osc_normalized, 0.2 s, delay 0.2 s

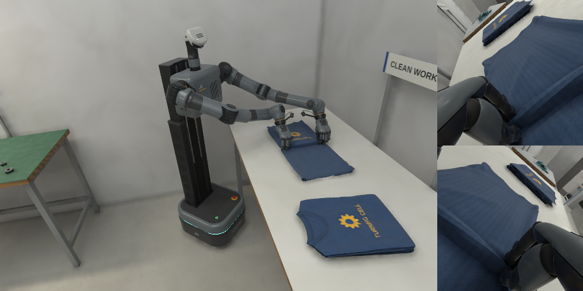R 557 129 821, 1 0 -100, 70 -71 0, 3, tips 16 33 124, 24 53 126, 6 53 125, -13 49 122. L 710 264 822, 0 0 -100, -69 73 0, 5, tips 16 -32 124, 24 -53 125, 6 -53 125, -13 -49 122. Base. Camera 1067 -1136 1655, -54 67 -51, 81 57 -11

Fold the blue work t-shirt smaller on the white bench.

[-0.007, 0.002, 0.035, 0.000, 0.000, 0.000, 1.00, 0.000, 0.000, 0.000, 0.000, 0.000, 0.000, 0.000, 0.000, 0.000, 0.000, 0.000, 0.000, -0.002, 0.005, 0.033, 0.000, 0.000, 0.000, 1.00, 0.000, 0.000, 0.000, 0.000, 0.000, 0.000, 0.000, 0.000, 0.000, 0.000, 0.000, 0.000, 0.000, 0.000, 0.000]
